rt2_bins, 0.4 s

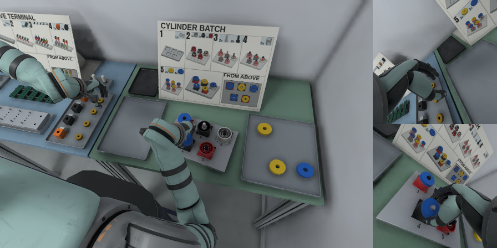R 378 -138 54, 0 1 -100, 96 -30 0, 40, tips 5 12 104, 22 64 105, 7 65 105. L 404 182 130, 0 0 -100, -96 -27 0, 36, tips 13 -15 104, 20 -64 105, 6 -64 105. Base. Camera 74 -296 661, 50 24 -83, 32 -94 -8

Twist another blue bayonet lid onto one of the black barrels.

0 128 127 127 127 129 123 176 133 125 129 128 130 129 128 129 128 128 128 128 128 128 128 140 128 128 128 128 128 128 128 128 128 128 128 128
